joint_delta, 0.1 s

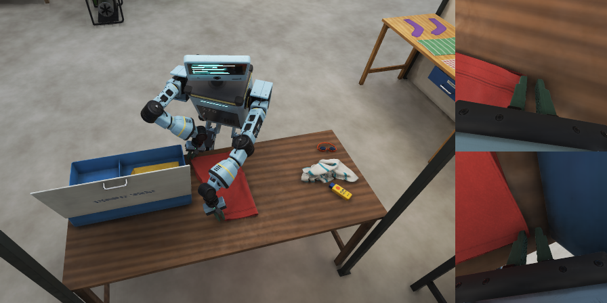R joints 128 8 -126 126 -103 77 -93, 341 -102 26, 18 -31 -93, 48 -80 36, 15. L joints 111 3 -112 31 -97 80 -117, 689 211 30, 8 39 -92, 53 -80 -29, 16. Torso joints 400. Base. Camera 1459 440 1488, -64 -17 -75, -29 96 3

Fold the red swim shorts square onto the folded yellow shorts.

R501492495500497510509500 L498492502487500496497500 B500500500
